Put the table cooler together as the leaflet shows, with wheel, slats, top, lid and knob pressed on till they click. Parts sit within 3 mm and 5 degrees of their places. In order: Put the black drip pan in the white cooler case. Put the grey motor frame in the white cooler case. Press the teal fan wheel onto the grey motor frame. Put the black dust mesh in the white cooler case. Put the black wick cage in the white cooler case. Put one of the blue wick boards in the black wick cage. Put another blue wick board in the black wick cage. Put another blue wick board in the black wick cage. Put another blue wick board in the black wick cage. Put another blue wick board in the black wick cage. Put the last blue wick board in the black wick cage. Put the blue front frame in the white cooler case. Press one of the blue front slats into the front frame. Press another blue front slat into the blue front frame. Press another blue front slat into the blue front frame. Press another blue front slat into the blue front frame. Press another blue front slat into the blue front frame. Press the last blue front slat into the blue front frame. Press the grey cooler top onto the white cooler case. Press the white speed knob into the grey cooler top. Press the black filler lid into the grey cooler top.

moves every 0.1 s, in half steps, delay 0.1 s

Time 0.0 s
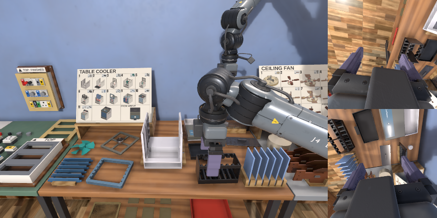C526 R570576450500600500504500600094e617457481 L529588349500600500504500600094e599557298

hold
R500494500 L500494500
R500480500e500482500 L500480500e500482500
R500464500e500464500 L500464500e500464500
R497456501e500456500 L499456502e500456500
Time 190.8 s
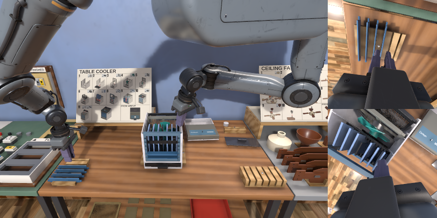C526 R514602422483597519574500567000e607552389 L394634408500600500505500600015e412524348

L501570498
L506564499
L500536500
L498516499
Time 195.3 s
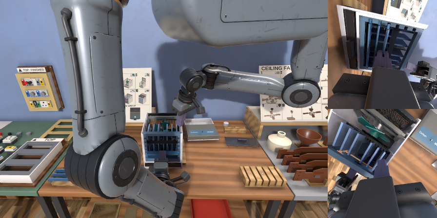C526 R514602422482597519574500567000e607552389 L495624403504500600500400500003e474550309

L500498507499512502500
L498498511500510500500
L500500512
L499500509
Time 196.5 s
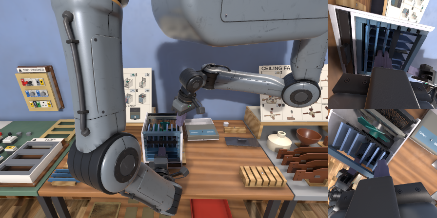C526 R514602422483596520574500567000e607552390 L495624409504499600500400499003e474551313

L501500491
L500500488
hold
hold
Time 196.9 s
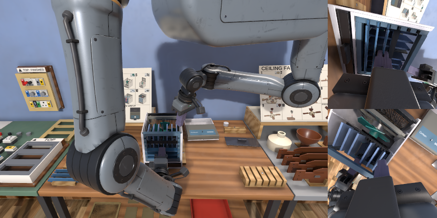C526 R514602422482597519574500568000e607552389 L495624408504500600500400500003e474551312

L500500493500500500510
L500500493500500500508
hold
hold
hold
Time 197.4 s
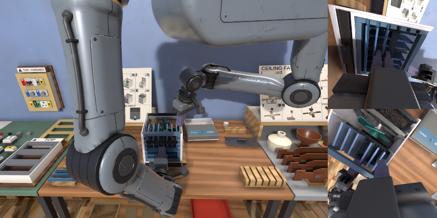C526 R514602422482597519574500568000e607552389 L495624408504500600500400500011e474551312

hold
L500502488500500500504
L500502474
L492502460490500501500
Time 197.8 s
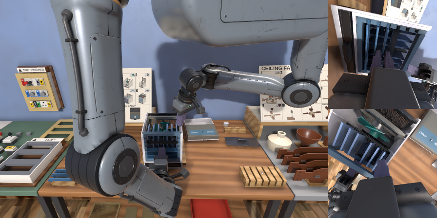C526 R514602422482597519574500568000e607552389 L495624405504500600500400500011e474551310

L482502454476500501500e434478448
L463500449466500502500
L443494451464500501500
L425488461464500501500
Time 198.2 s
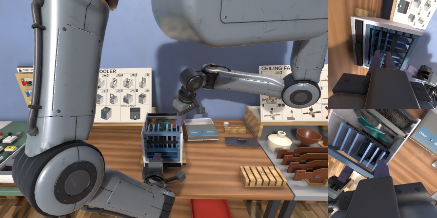C526 R514602422482597519574500568000e607553389 L487624395504522597501403522015e456543297

L411486476464502501500
L406486489464502501500e391438487
L401486498464500501500e396438502
L402488503464500501500
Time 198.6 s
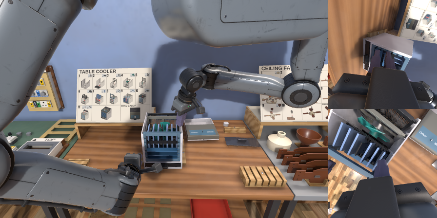C526 R514602422482597519574500568000e607552389 L467621391504548587502412548015e433530293

L400488507464500501500
L400490509464500501500
L402492510464500501500
L404496511464500501500
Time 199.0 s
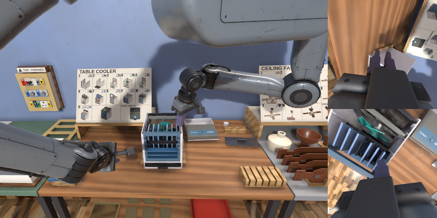C526 R514602422482597519574500568000e607552389 L447619393503568573503426568015e419519296

L404500511462500500500
L406502515462500500500
L408506516463500503500
L411510516463502503500
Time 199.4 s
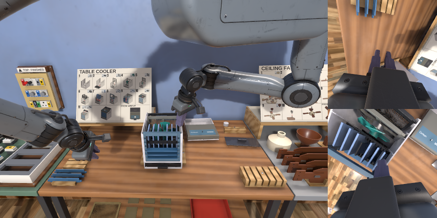C526 R514602422483597519574500568000e607552389 L424619397502587549504451587015e406509306

L412514514462502500500e488514558
L413520515462500500500e495528570
L418528515461500502500e505540580
L425540515464500501500
